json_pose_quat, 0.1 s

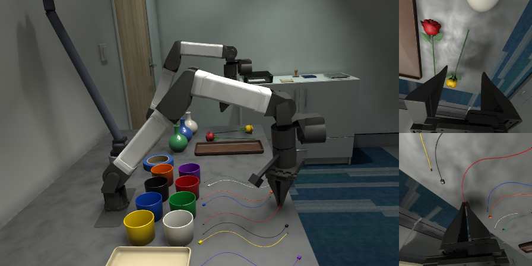R 509 -370 32, 9 9 -99, -82 57 -3, 5. L 396 296 124, -2 -2 -100, 0 100 -2, 75. Camera 340 -1037 454, -4 95 -32, 100 2 -7
{"right": {"position": [0.509, -0.370, 0.032], "rotation": [0.062, -0.463, 0.884, 0.017], "gripper": 0.005}, "left": {"position": [0.396, 0.296, 0.124], "rotation": [0.008, 0.001, -1.000, 0.012], "gripper": 0.075}}

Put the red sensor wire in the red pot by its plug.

{"right": {"position": [0.507, -0.371, 0.075], "rotation": [0.097, -0.454, 0.885, 0.002], "gripper": 0.000}}
